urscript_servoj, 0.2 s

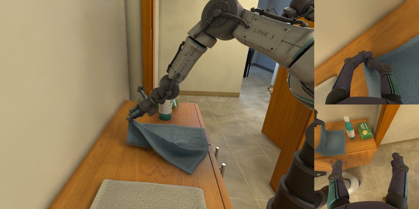R joints 152 70 65 129 103 63 -66, 313 -167 350, 64 37 -67, 58 -81 11, 83, tips 0 -50 96, 8 49 97, -8 49 97. L joints 119 4 -15 93 41 18 44, 453 340 101, 57 45 -69, 21 -89 -41, 0, tips 0 -2 93, 8 4 93, -8 -8 98. Torso joints 327. Camera -5 615 371, 70 -60 -38, -64 -77 1
servoj([2.6567, 1.2204, 1.1424, 2.2541, 1.8009, 1.0936, -1.1492]) # right
rq_move(0) # right
set_thumb([0.000, -0.050, 0.096]) # right
set_index([0.008, 0.049, 0.097]) # right
set_middle([-0.008, 0.049, 0.097]) # right
servoj([2.0757, 0.0623, -0.2575, 1.6145, 0.7119, 0.3075, 0.7708]) # left
rq_move(255) # left
set_thumb([0.000, -0.002, 0.093]) # left
set_index([0.008, 0.004, 0.093]) # left
set_middle([-0.008, -0.008, 0.098]) # left
set_torso([0.327])

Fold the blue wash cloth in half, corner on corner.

servoj([1.9993, -0.0358, -0.2878, 1.4794, 0.7330, 0.2109, 0.7108]) # left
set_thumb([0.000, 0.003, 0.095]) # left
set_index([0.008, -0.002, 0.096]) # left
set_middle([-0.008, -0.003, 0.096]) # left
